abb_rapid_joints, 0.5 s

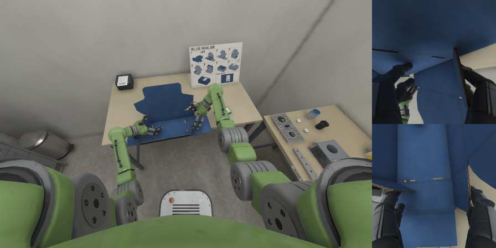R joints -4 30 25 36 65 -115 35, 601 -51 840, -10 44 -89, 99 15 -4, 126, tips 19 -74 147, 18 74 147, -18 74 147, -18 -74 146. L joints 25 -7 21 78 80 -87 -147, 565 207 836, 61 -57 -54, 73 68 11, 86, tips 18 51 147, 18 -51 146, -18 -50 147, -18 51 146. Torso joints 729. Base. Head 0 57. Camera 102 0 1562, 54 0 -84, 0 -100 0
T_ROB_R: MoveAbsJ [-3.7,29.5,25.0,35.7,65.0,-115.4,35.1], vmax, fine, tool0;
T_ROB_R: g_MoveTo 126.1;
T_ROB_R: Set_thumb [18.9,-74.1,146.6];
T_ROB_R: Set_index [18.4,74.0,146.6];
T_ROB_R: Set_middle [-18.4,73.7,146.6];
T_ROB_R: Set_ring [-18.4,-73.6,146.5];
T_ROB_L: MoveAbsJ [24.9,-6.9,21.5,78.1,79.8,-86.9,-147.4], vmax, fine, tool0;
T_ROB_L: g_MoveTo 85.9;
T_ROB_L: Set_thumb [18.3,50.9,146.6];
T_ROB_L: Set_index [18.4,-51.0,146.4];
T_ROB_L: Set_middle [-18.4,-50.3,146.5];
T_ROB_L: Set_ring [-18.4,51.0,146.5];
Set_torso [728.6];
Set_base [0.0,0.0,0.0];
Set_head [-0.1,57.4];

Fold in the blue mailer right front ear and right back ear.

T_ROB_R: MoveAbsJ [-4.2,28.0,26.3,37.1,64.4,-116.3,35.1], vmax, fine, tool0;
T_ROB_R: g_MoveTo 120.0;
T_ROB_R: Set_thumb [18.5,-65.9,146.4];
T_ROB_R: Set_index [18.4,66.0,146.6];
T_ROB_R: Set_middle [-18.4,65.7,146.6];
T_ROB_R: Set_ring [-18.4,-65.6,146.5];
T_ROB_L: MoveAbsJ [24.6,-7.4,20.7,78.3,78.7,-85.3,-149.6], vmax, fine, tool0;
T_ROB_L: g_MoveTo 87.3;
T_ROB_L: Set_thumb [18.0,48.0,146.8];
T_ROB_L: Set_index [18.4,-54.7,147.7];
T_ROB_L: Set_middle [-18.4,-50.7,146.5];
T_ROB_L: Set_ring [-18.4,48.9,146.8];
Set_base [0.1,0.0,0.0];
